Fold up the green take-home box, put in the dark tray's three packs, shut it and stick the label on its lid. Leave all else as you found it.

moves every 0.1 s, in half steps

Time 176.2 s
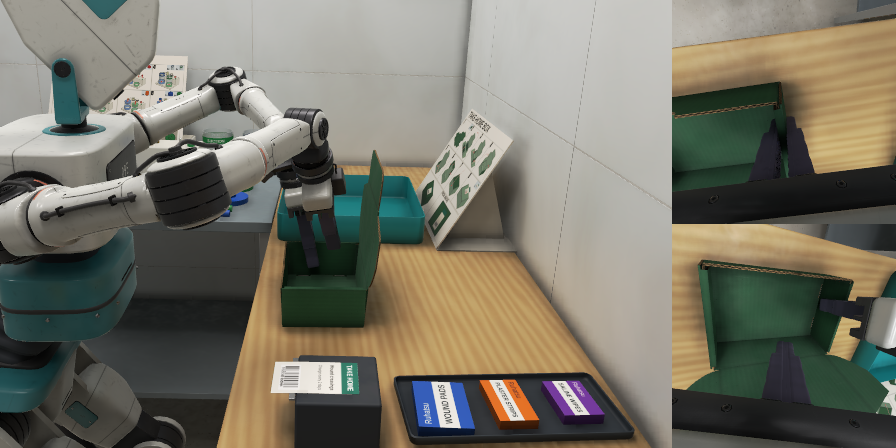C519 R503612538520588543498456590000e457558441 L492634567521598500497500600009e441554631

R522514594535496507500e524546529
R520516593533496506500
R516518589529496506500
R508520578520496505500
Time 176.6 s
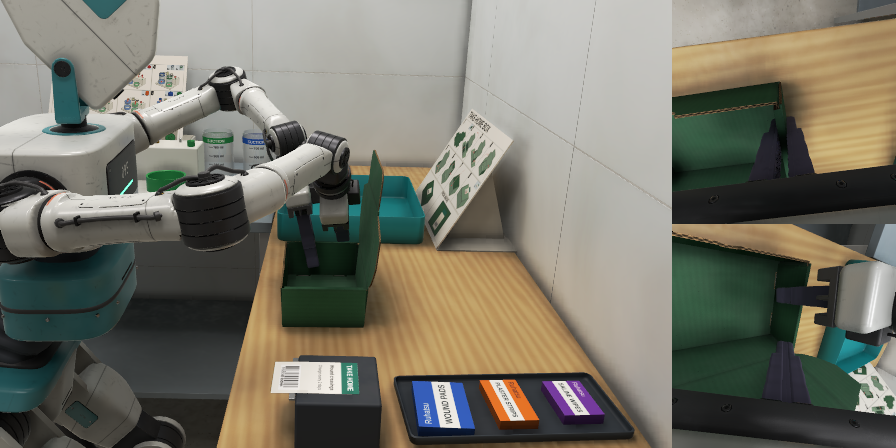C519 R507615558513576564498436577000e463569449 L492634567521598500497500600009e441554631

R502522561
R501512536
hold
hold
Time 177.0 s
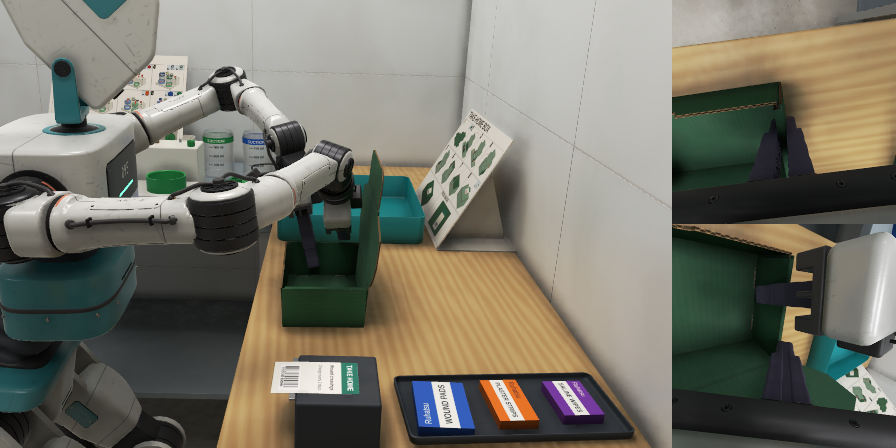C519 R508618566512574566498433575000e465572455 L492634567521598500497500600009e442554630

hold
R500512500
R502524498
R502530498
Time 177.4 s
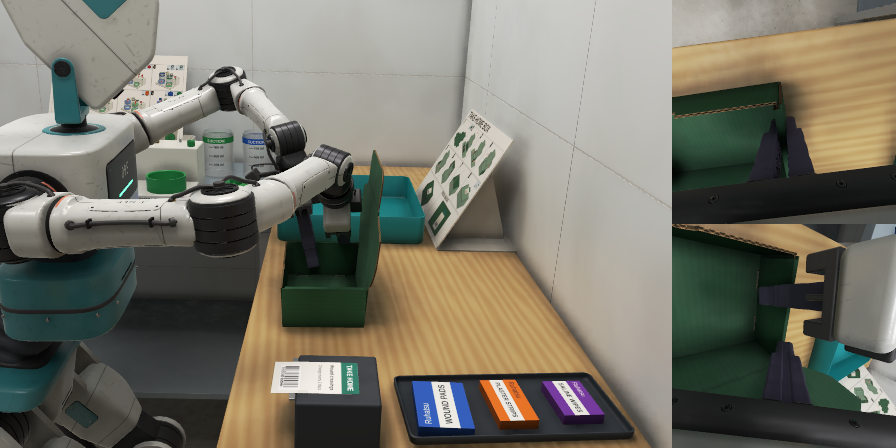C519 R508620566512574566498433575000e465573455 L492634567521598500497500600009e442554630

R502526498
R500520498
hold
R500520500498500502500
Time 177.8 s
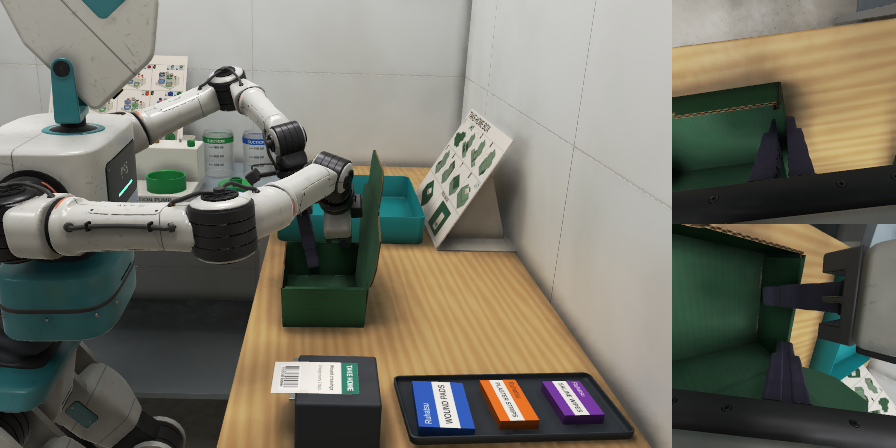C519 R508622566512573568498432573000e465574454 L492634567521598501497500600009e442554631

hold
L500502500500500500507
R500522500
R500526500 L500504500
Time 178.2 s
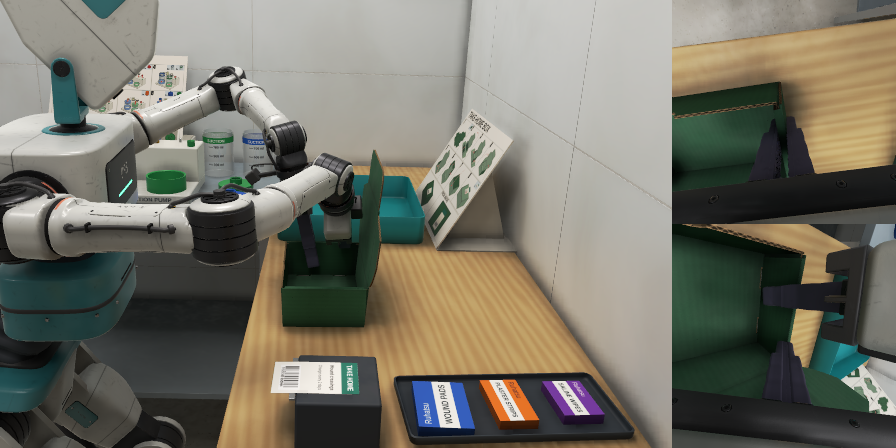C519 R508622566512572568498432573000e465575454 L492634567521598500497500600009e442555631

R500532500 L502508500
R500536498 L502512498
R500538498 L502516498
R500542498 L502520498
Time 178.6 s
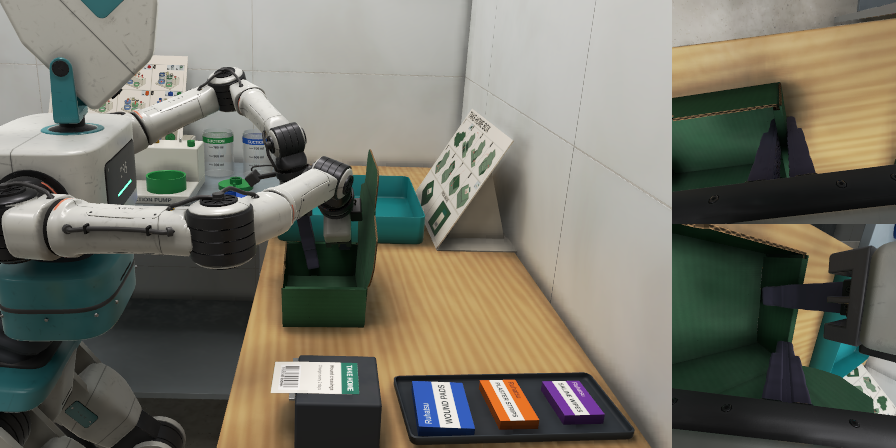C519 R508623566512571569498431572000e465576453 L492635567522598501497500600010e442555631

L504524499
L504528499
L502526498500500502507
hold
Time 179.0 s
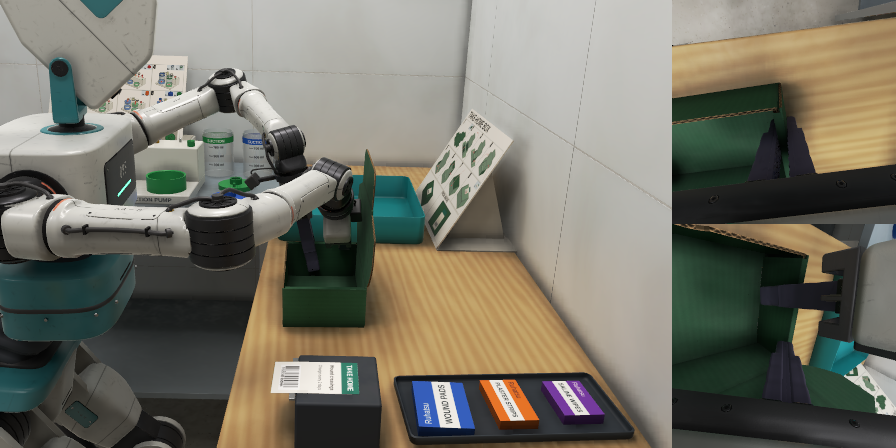C519 R508623566513571570497430572000e465576453 L493637567522598500497500600010e442556631

hold
hold
hold
hold
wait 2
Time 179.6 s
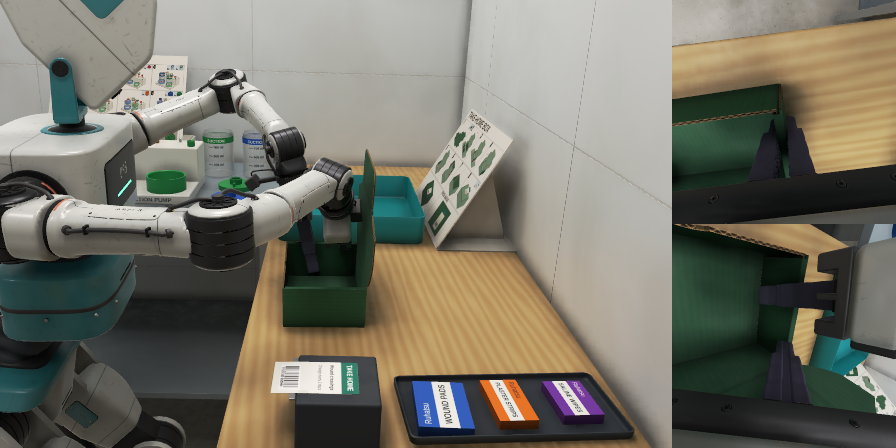C519 R508623566512571570498430571000e465576453 L493637567522598500497500600010e442556631

R500508498 L502512498500500502490
R501478496490502503500
R498454482491510505500
R495446461495520509500e487444474 L502508500500500500519
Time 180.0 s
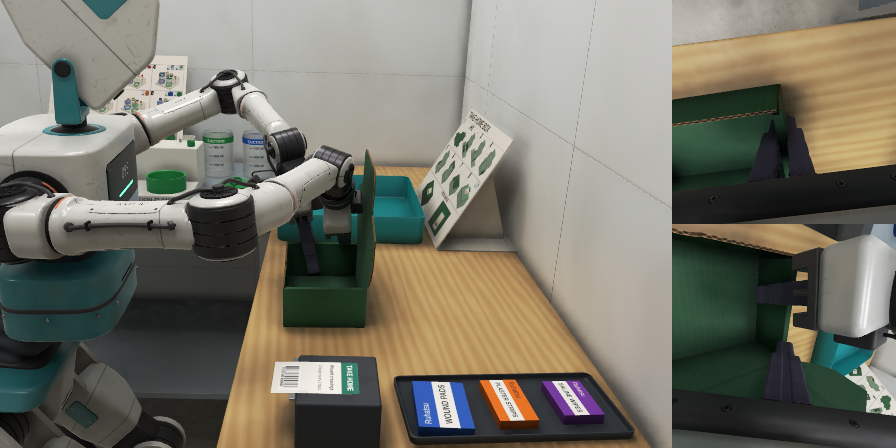C519 R508618564513574566501433574000e464572453 L493638567522598500497500600009e442556630

R489468428491536519500e478446451
R485486403488552529500e470448437
R482492393488558533500e466452437
R482492391488558533500e464458441 L502502500500500500500
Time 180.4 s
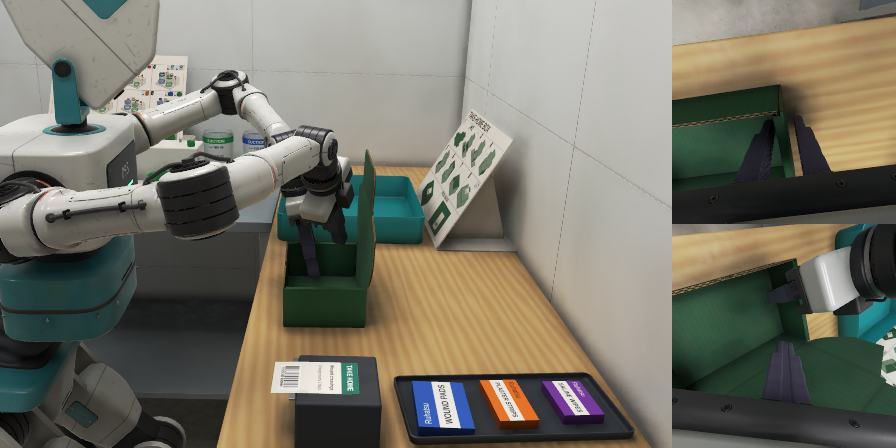C519 R505613545520581555539442572000e458560441 L493639566521598500497500600029e443556630

R482494395490558531500e463464447 L500500502
R483498399492558527500
R486500405497560526500
R490500412499562522500 L498494500
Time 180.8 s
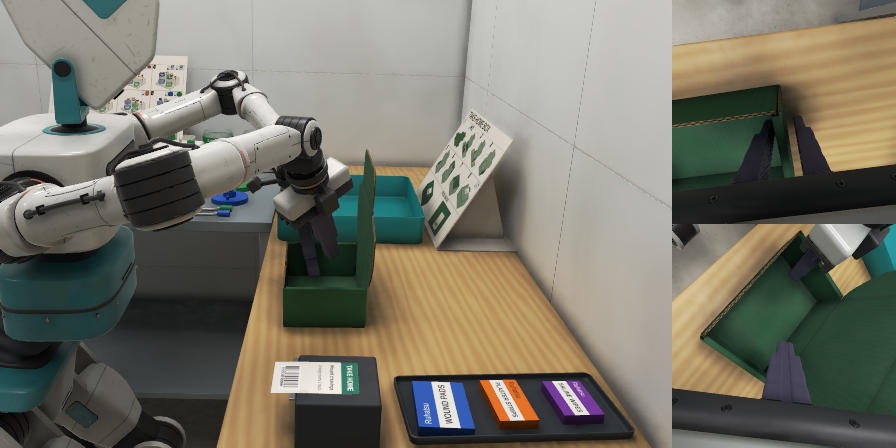C519 R501612523523588541577458547000e450554429 L493639567521598500497500600029e442556630

R495500419502562518500 L490456499
R496502421504564517500 L482416500
R494502423506564517500e463488463 L480400499500498500500e473454504
R496504423506564515500 L480408501498496502500e475458503
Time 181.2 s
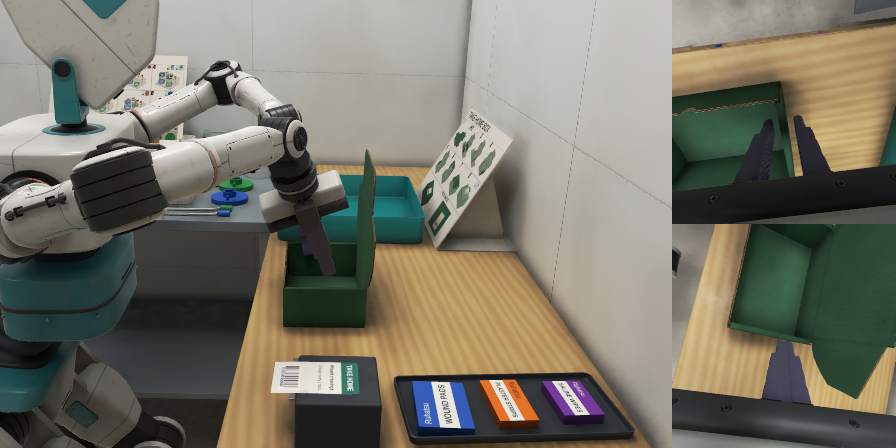C519 R500612505529590531595469504000e441552420 L490624567522598500496500600029e439550631

R500504425506564513500 L487434508493486505500
R502504426506564513500 L496462516489476511500
R509504431509564511500 L501480520486470512500
R519502436511562508500 L503484521486468512500
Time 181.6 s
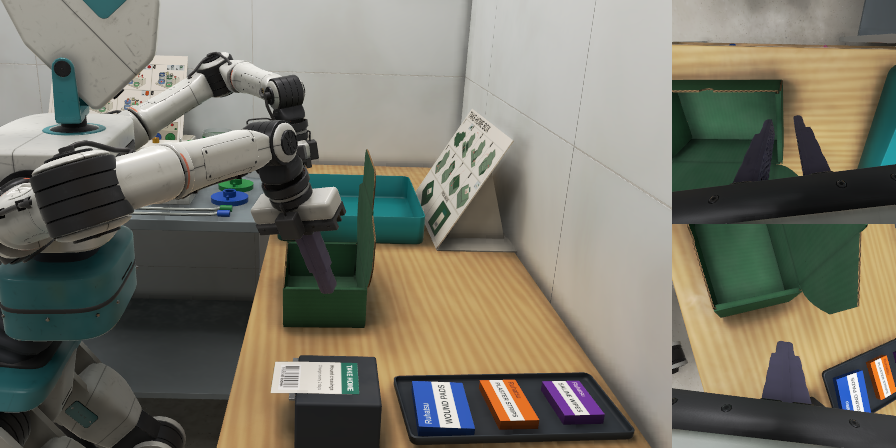C519 R500612491533592523590477462000e434552413 L488613569517599497484506598029e435547634

R528502441512562502500 L503486521486468512500
R537502446515562496500e482502485 L501486520484468512500
R550500454517560490500e487502490 L501486520484468512500
R562498460520558487500e495506493 L503484521486468512500
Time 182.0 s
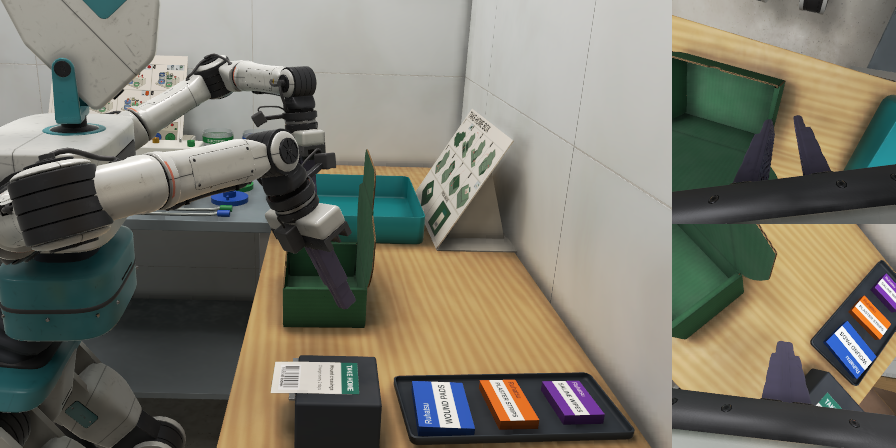C519 R507613478542590516562484423000e431554410 L489610573509599488459515590029e432549638

R571500465523558481500e502508498 L506486519486468512500
R579500468523558477500e509504505 L504486519486466512500
R581498468521558477500e519504513 L503484521484466512500
R577496470519554476500e524502517 L504484519485468510500
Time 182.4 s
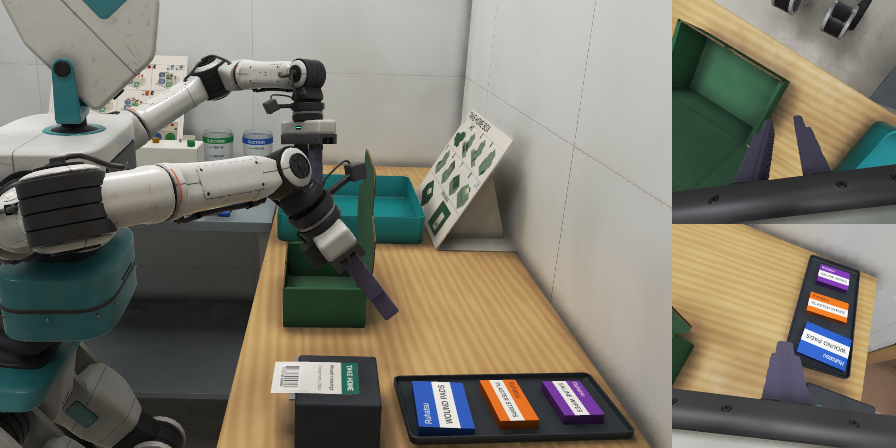C519 R525612469561579506516495401000e433555411 L489606578504597478434519572029e430550641

R547498482512534485500 L504484519485468510500
L506484519486468512503
R500500500500502498500 L506484519486468512500
L506484519484468512500
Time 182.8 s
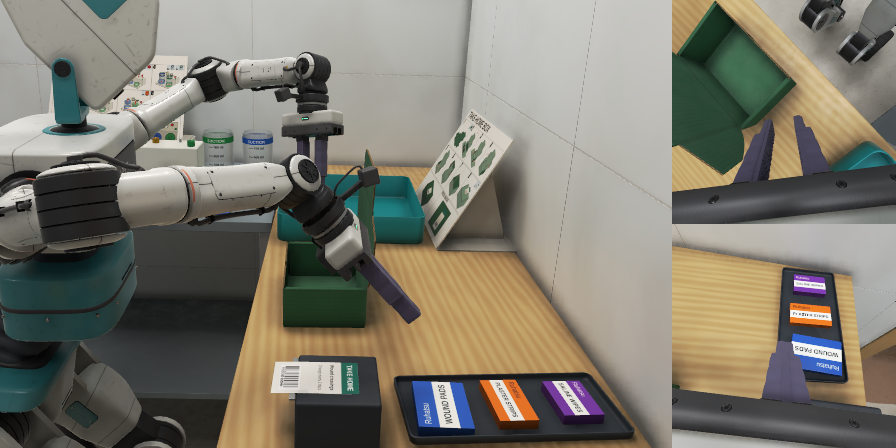C519 R531612467567574500501500400000e435555412 L490602582502595468417520552032e427552645

L505482521484468512500e482502516
L503482521486468512500
R500500500 L506482519487468510500
L506484519485468510500
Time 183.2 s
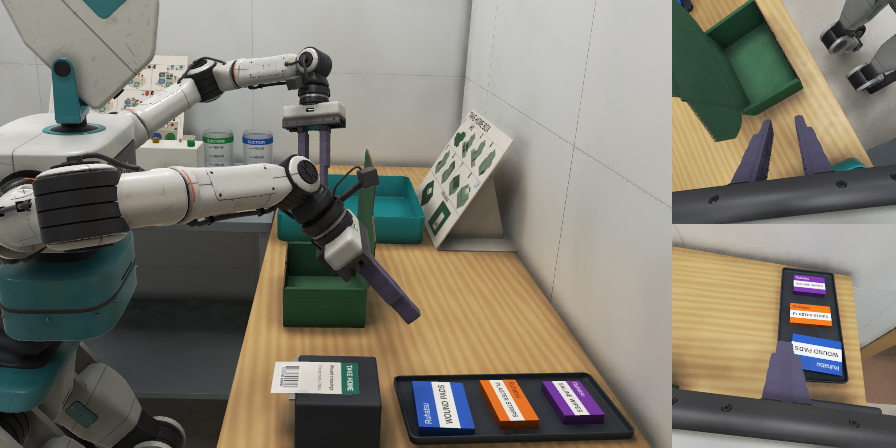C519 R531612467567574500501500400000e435555412 L492598587503590458405516527032e424553648

L507484521484468512500
L507482521484468512500
L508484519486468512500
L506484517487470510500
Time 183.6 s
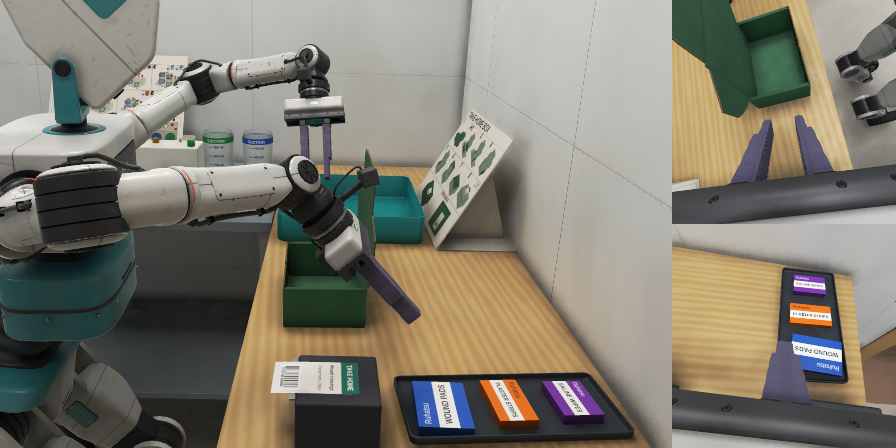C519 R531612467567574500501500400000e435555412 L493595591507585448400509502032e420555652

L505490511491482507500
hold
L500500500500500500500
hold
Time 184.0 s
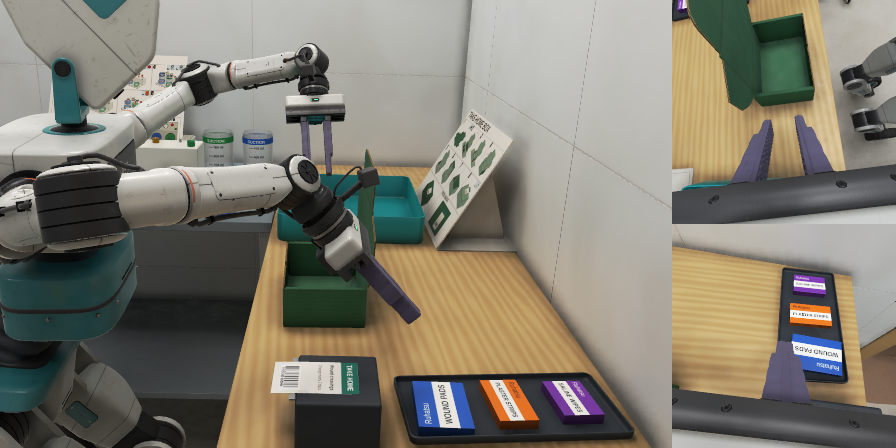C519 R531612467567574500501500400000e435555412 L494593593509583446400506493032e419556653

R501502496500500502540
R509514475500500512540
R519528452501502524540
R522534442500504530540
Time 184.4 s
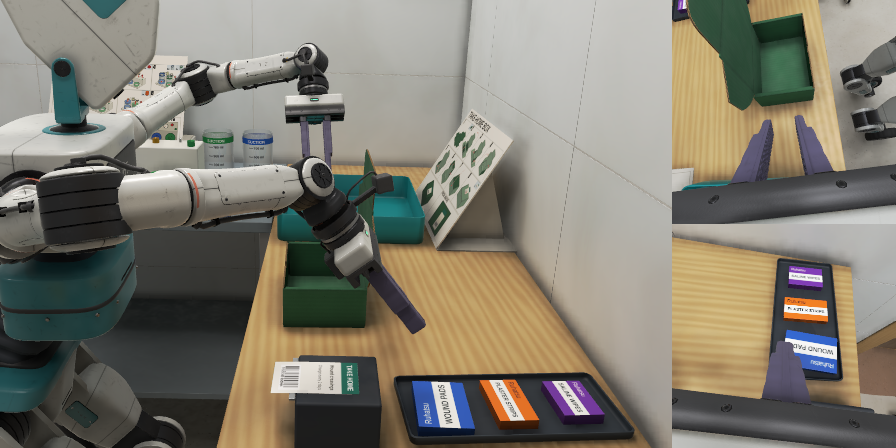C519 R533615462560580500500500400001e436556413 L494593593509583446400506493032e419556653

R522534444500504530540
R522532444500504530540
R519530446500502528540
R510518467500502516540
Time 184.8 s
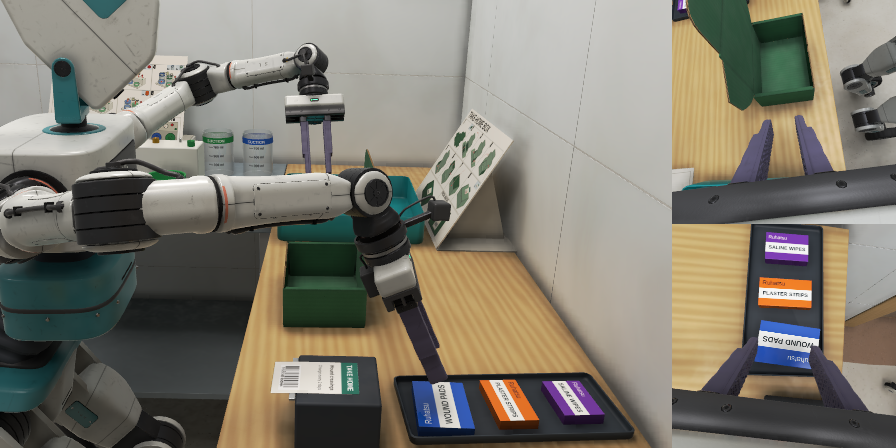C519 R538622450539592499498500400081e443558418 L494593593509583446400506493032e419556653

R504506488499502506540
R500498500498500500521
hold
R500500498
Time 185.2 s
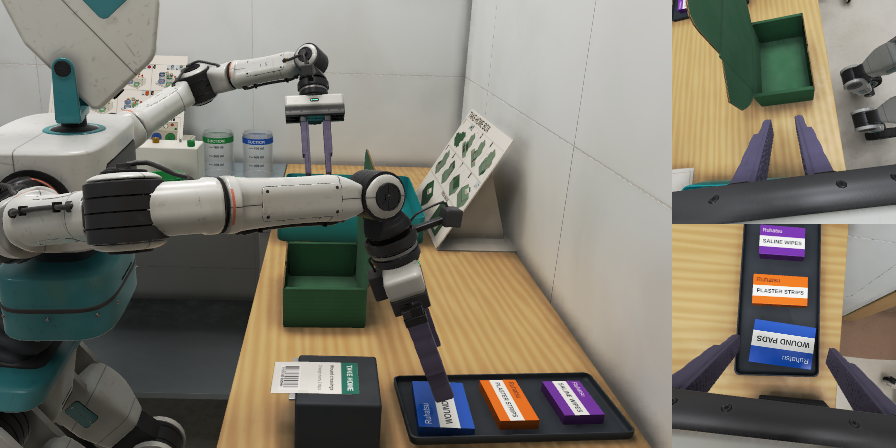C519 R538623448537593499497500400122e444558419 L494593593509583446400506493032e419556653

hold
hold
R512524500
R525546497
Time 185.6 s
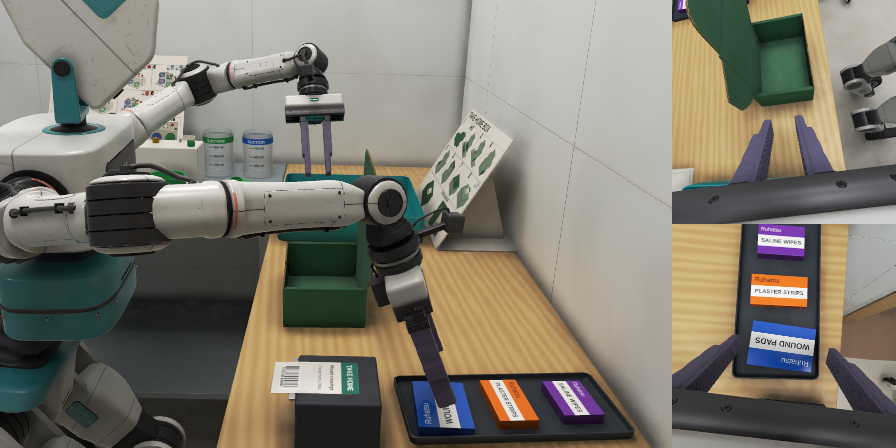C519 R540627448537593499497500400122e445559420 L493593593509583446400506493032e419556653

R520548499
R508538499
R502534500
R500532500
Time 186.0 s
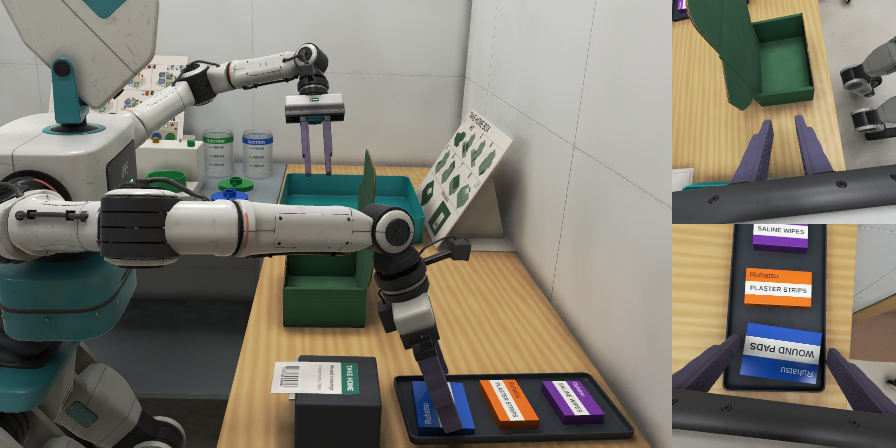C519 R542635448537593499497500400122e447563421 L494593593509583446400506493032e419556653

R500520500
hold
hold
R500502500502500500497
hold
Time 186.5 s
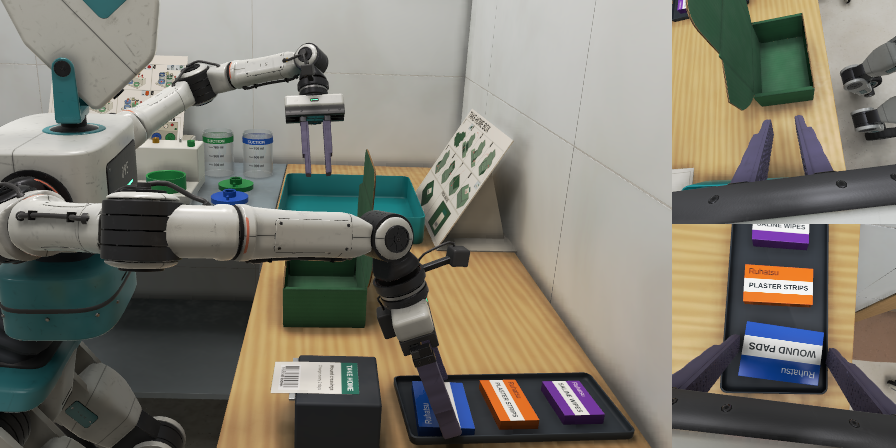C519 R542636448538593499497500400122e448564421 L494593593509583446400506493032e419556653

hold
hold
R500502500500500500497
hold
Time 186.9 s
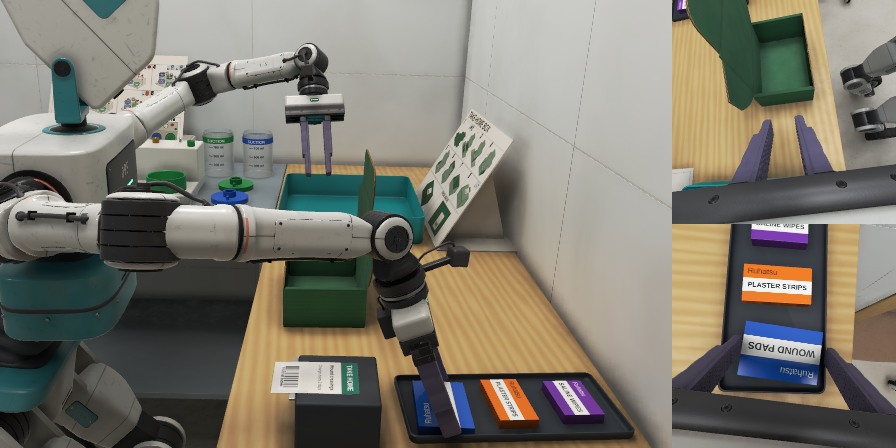C519 R542636448538593498497499400116e447564421 L494593593509583446400506493032e419556653

R500502500502500500497
hold
R502502500502500500497
hold
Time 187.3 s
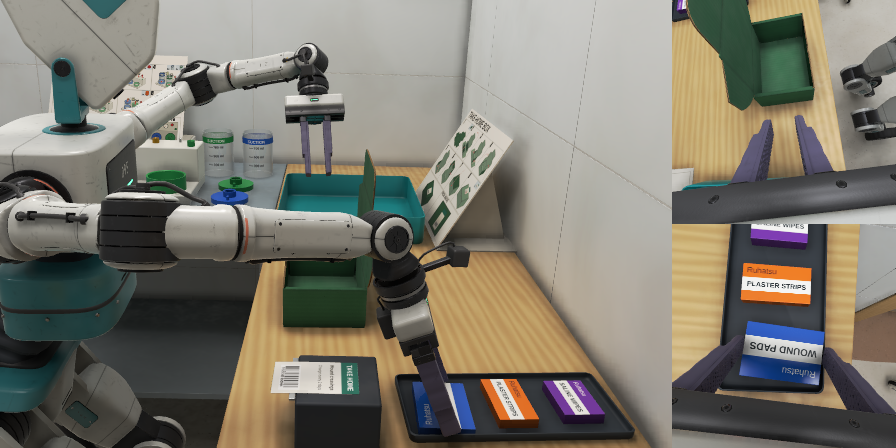C519 R542636448538593499497500400111e447564421 L494593593509583446400506493032e419556653

R500504502500500500497
hold
R500502500500500500497
hold
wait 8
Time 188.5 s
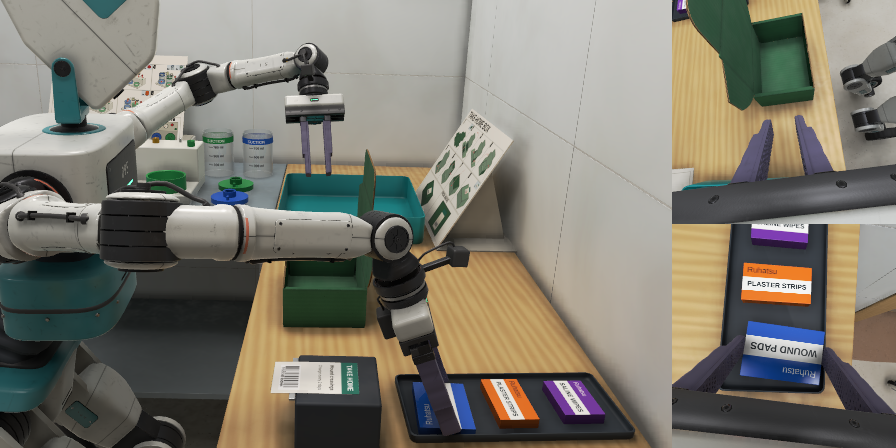C519 R542636448538593498497500400109e447564421 L494593593509583446400506493032e419556653

R500468502
R496434503e492468503
R482410514
R467408524
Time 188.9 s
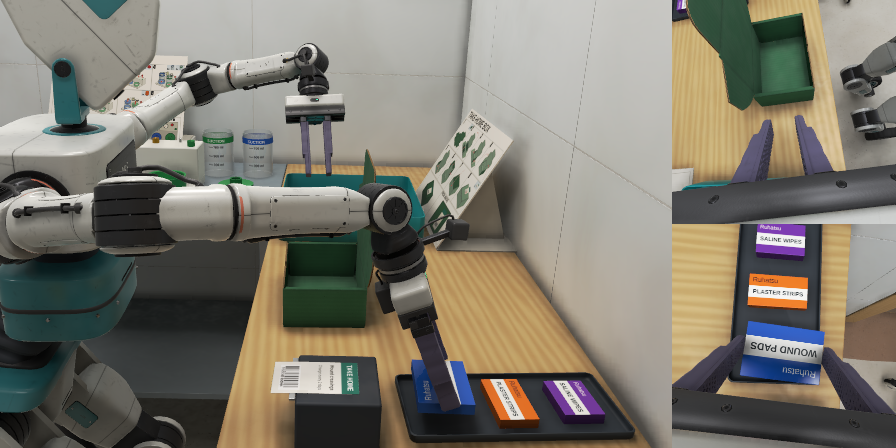C519 R541627448538593498497500400109e445559421 L494593593509583446400506493032e419556653

R453420532500498500500
R440440538
R425468547502496502500
R416492555502496502500
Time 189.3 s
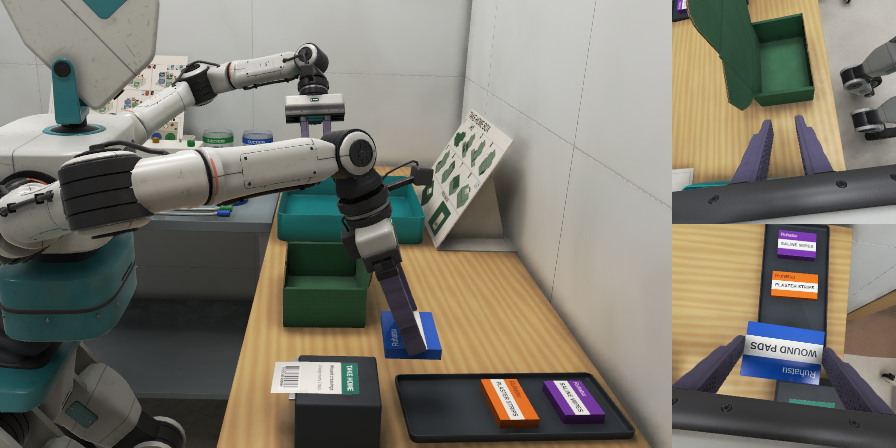C519 R527611458538593500499500400109e439552417 L494593593509583446400506493032e419556653

R413504561500496502500e472486482
R417504566500496500500e481484491
R430504573500496500500e495484505
R445508581e511480522
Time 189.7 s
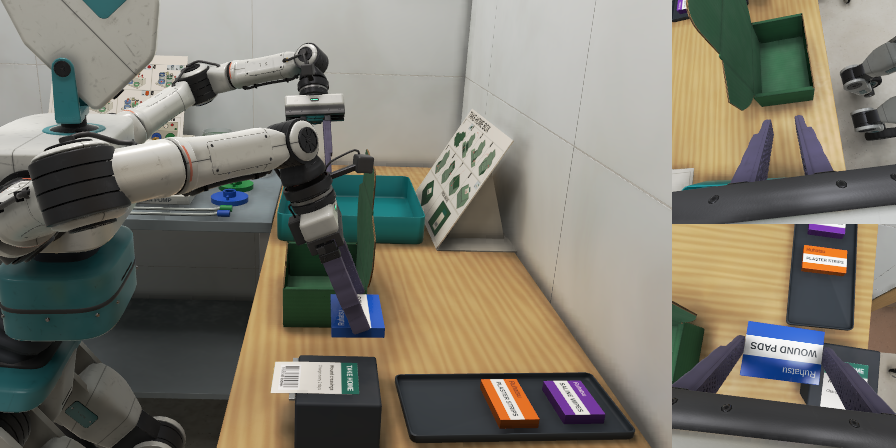C519 R510612472539592500502499400109e435549415 L494593593509583446400506493032e419556653

R461508594502498502500e529474542
R476504602e539472558
R486506605e545474573
R492506608e546478581
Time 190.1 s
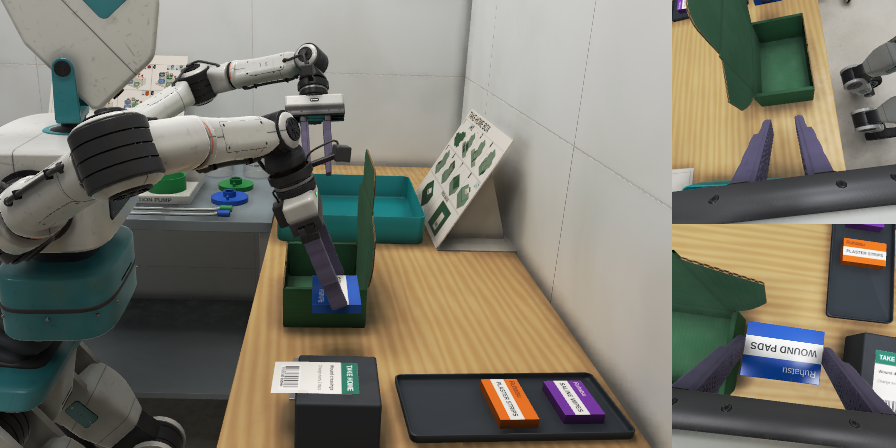C519 R504613493538593501502500400109e442543427 L494593593509583446400506493032e419556653

R494504608e543482586
R494504608e536484590 L500500500
R494504608
R493506610
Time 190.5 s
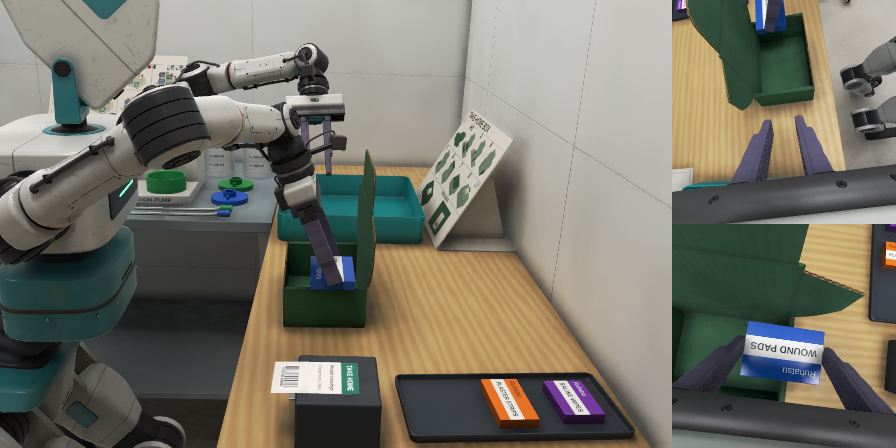C519 R502614517537593501502500400109e451540447 L494593593509584446400506493032e419556653

R494508606
R495512598
R497536568
R497560536
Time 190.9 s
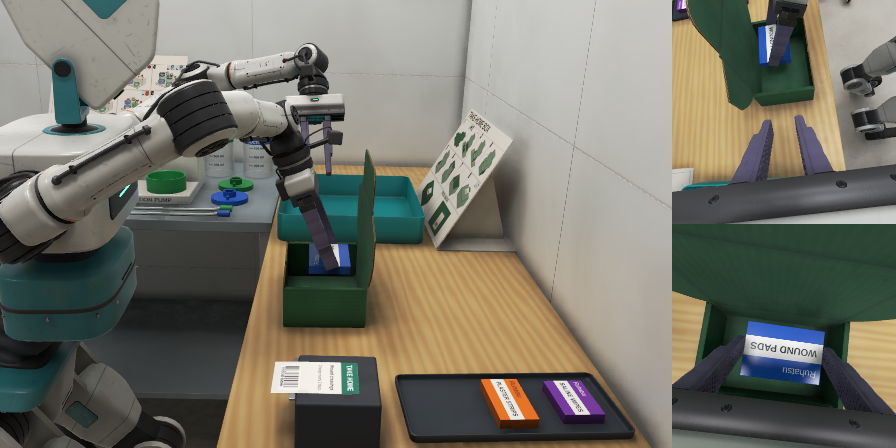C519 R501618537537593500502500400109e456542466 L494593593509583446400506493032e419556653

R500578512
R502580502500498500512e515528512
R500564500
R500540500
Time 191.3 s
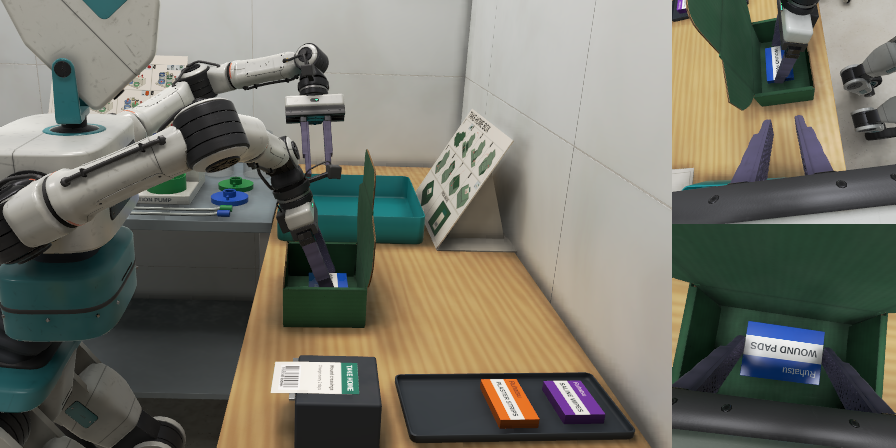C519 R501634539537593501503499400109e459548470 L494593593509583446400506493032e419556653

R498520500
hold
R500500498
hold
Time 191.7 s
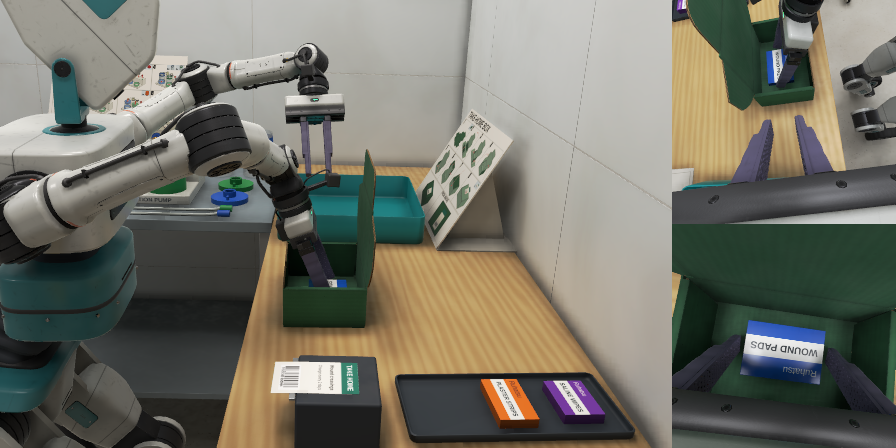C519 R501637539537593501503500400121e459549470 L494593593509583446400506493032e419556653

hold
hold
R500454500
R500410498500500500489
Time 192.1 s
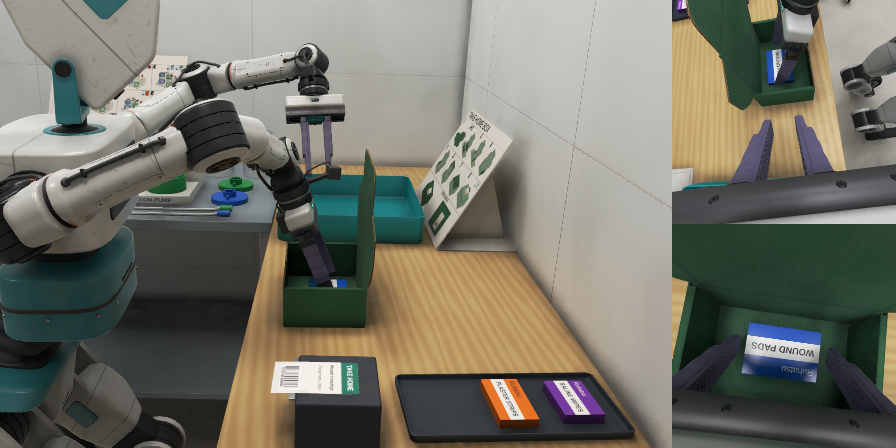C519 R501630539537593501503500400121e459547469 L494593593509583446400506493032e419556653

R501400490
R501418476
R503450444
R505480414
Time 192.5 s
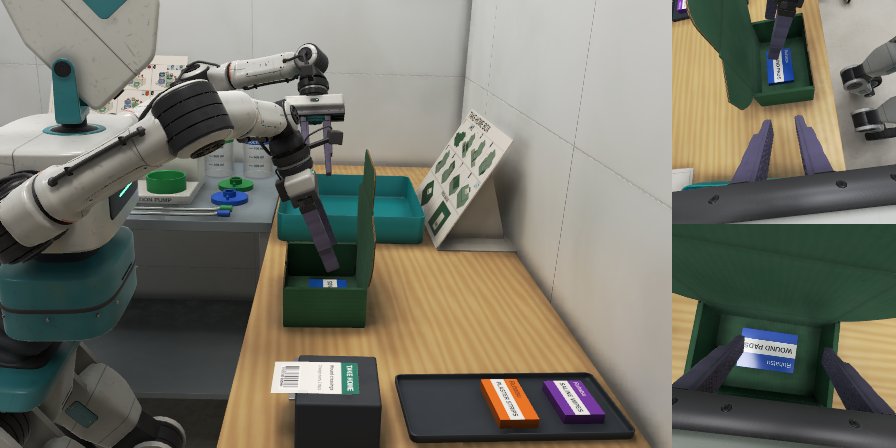C519 R501615530538593501503500400110e455540461 L494593593509583445400506493032e419556653

R508494398e478496408
R506498394e472498407
R504498394
R506498394
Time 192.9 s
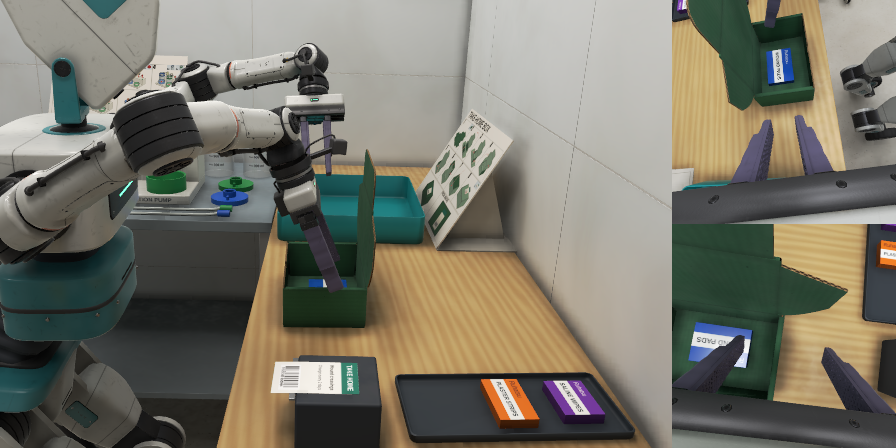C519 R503615507538593501503500400110e449541440 L494593593509583445400506493032e419556653

R508498394
R508498396
R512496399
R519496404e459520442
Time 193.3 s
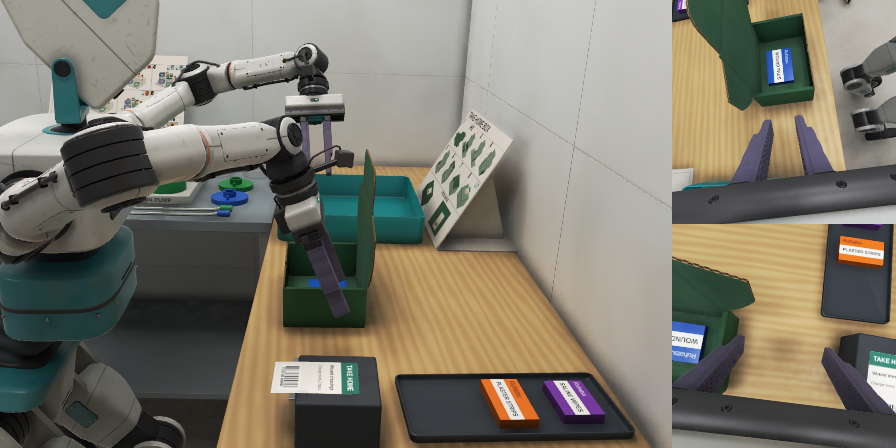C519 R505614484537593501503500400110e440546422 L494593593509583446400506493032e419556653

R535496416500500498500e471518460
R552496428
R572498441499500496500
R585498451499500496500
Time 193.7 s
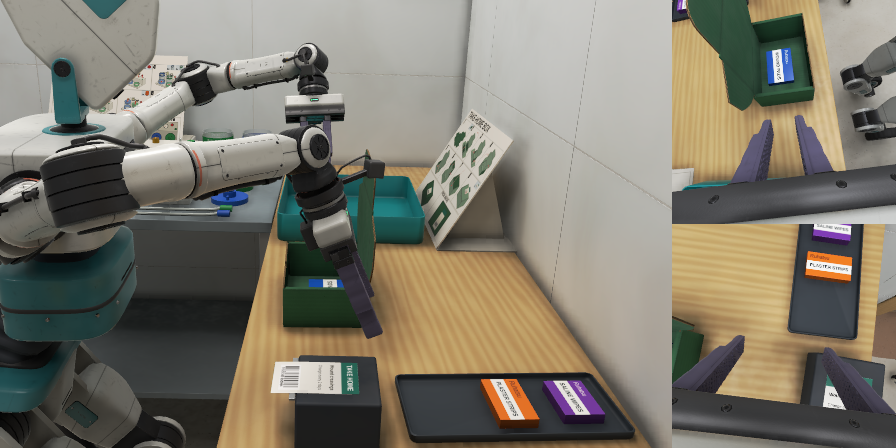C519 R518613469539592502504500400110e436551416 L494593593509583446400506493032e419556653

R594496460499498494500
R598496463
R600502465501498494500
R600508465501498492500e539514538
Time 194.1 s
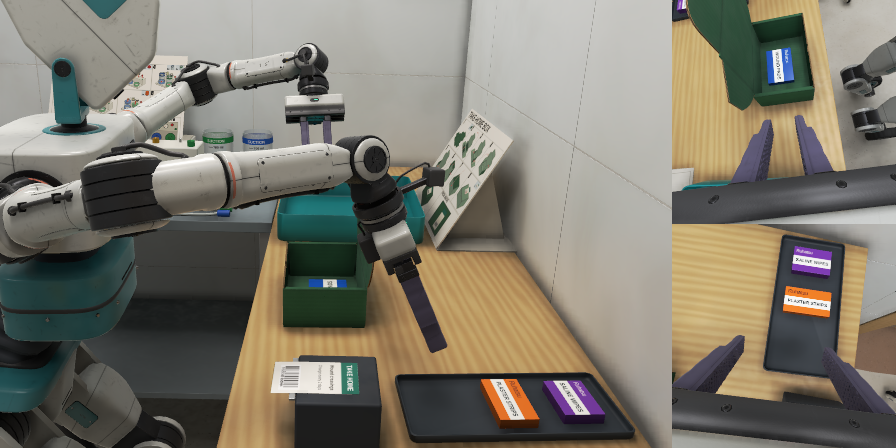C519 R539614460542591503506501400110e444554421 L494593593509583446400506493032e419556653

R595524466499498492500
R591536468
R591548470499498494500
R584546473501498492500
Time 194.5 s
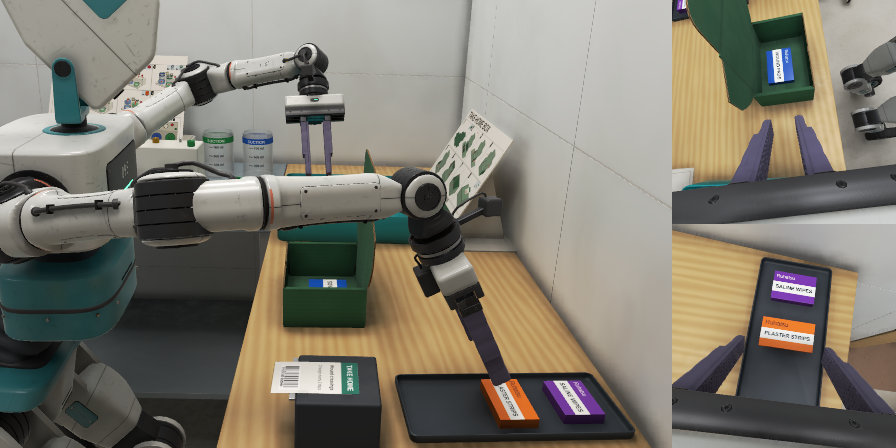C519 R559622453545589503507500400110e454561432 L494593593509583446400506493032e419556653

R550530485
R519510496
hold
hold
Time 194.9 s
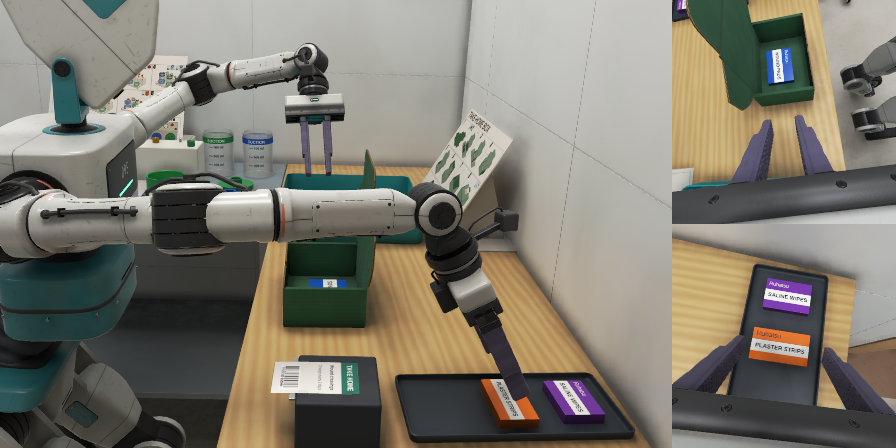C519 R563624451547588504507500400110e458566437 L494593593509583446400506493032e419556653

hold
hold
R515522506500502500500
R527544508
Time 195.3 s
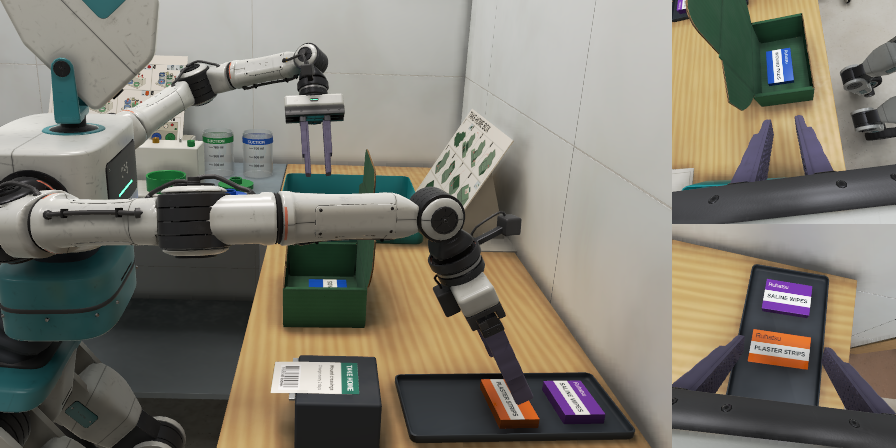C519 R565628452547588503507500400110e459567438 L493593593509583446400506493032e419556653

R521550507
R510540503
R504534501
R502532500
